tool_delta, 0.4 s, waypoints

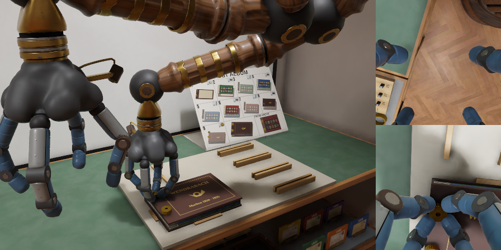R -99 449 734, 0 100 0, 99 0 -16, 19, tips 0 -20 177, 19 0 178, 0 19 178, -20 0 178. L -187 237 426, 1 100 0, 100 -1 7, 114, tips 0 67 179, 66 0 179, 0 -66 179, -66 0 179. Base. Camera 506, -1 34 94, 100 2 0

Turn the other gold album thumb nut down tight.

R500500500500500555484t500512494i479500488m500479487r521500488 L500500500500500500501t500500500i500500500m500500500r500500500 B500500500
